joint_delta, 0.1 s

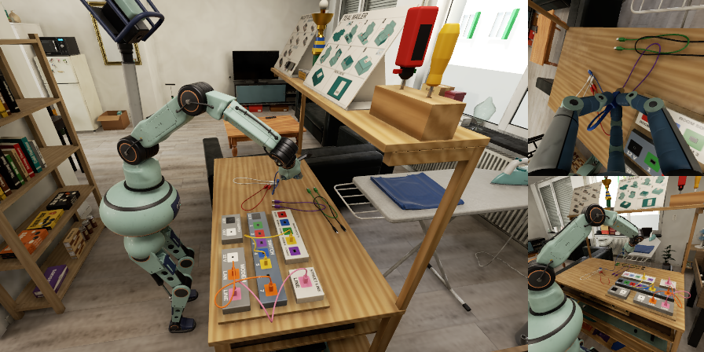R joints 27 44 73 50 67 55, 624 -128 1050, 32 60 -73, -16 -73 -67, 7, tips 0 -13 145, 7 5 144, -10 7 145. Torso joints 315. Base. Camera 353 -1025 1580, 14 85 -50, 99 -16 0

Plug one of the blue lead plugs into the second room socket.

R497510470410503680493t499511494i499500500m512486490 B500500500
